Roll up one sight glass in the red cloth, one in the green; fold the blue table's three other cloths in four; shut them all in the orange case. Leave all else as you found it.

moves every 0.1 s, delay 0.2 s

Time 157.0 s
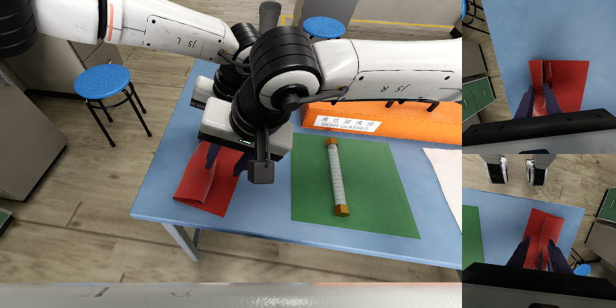C555 R493595310476596517404474514047e583535302 L485610339469595504594531487025e446515304 E500555

R483509503499500496500
R485509502500500497500
R489510502500500498500
R493511502500500499500
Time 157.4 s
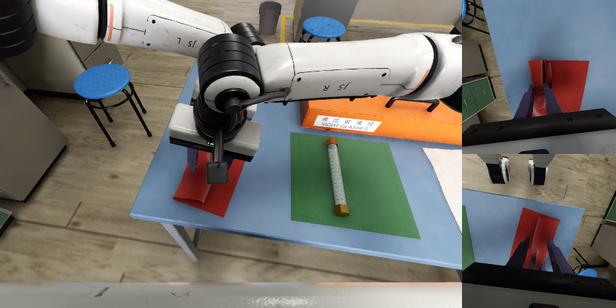C555 R486599311483597516403481514047e571535305 L485610339469595504594531487025e446515304 E500555

R496512502
R497512502
R497513502
R498512502
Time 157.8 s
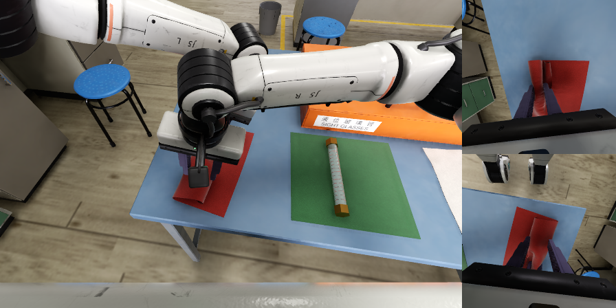C555 R483603312485598516403483514047e568537305 L485610339469595504594531487025e446515304 E500555

R499511502
R499509501500500500497
R498506501
R499504501
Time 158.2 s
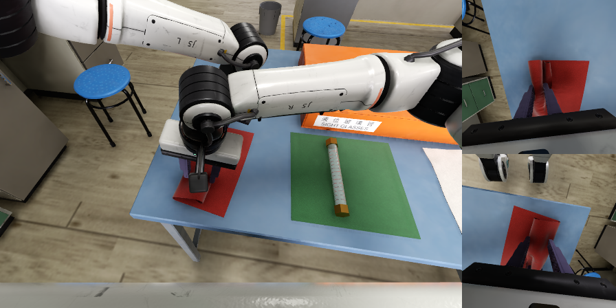C555 R482609313485598516403483514047e567539305 L485610339469595504594531487025e446515304 E500555

hold
hold
hold
hold
